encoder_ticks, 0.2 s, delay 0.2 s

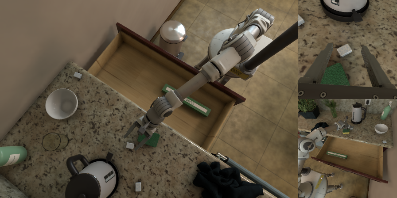R joints -84 59 -19 51 34 24 158, 214 818 975, 16 75 -65, 98 -21 0, 62. Torso joints 229. Camera 152 771 1758, 13 -20 -97, -83 -56 0
1089,2716,1831,2630,2440,2319,3850,62,229

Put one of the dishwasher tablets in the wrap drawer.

1093,2754,1836,2598,2444,2309,3850,62,229
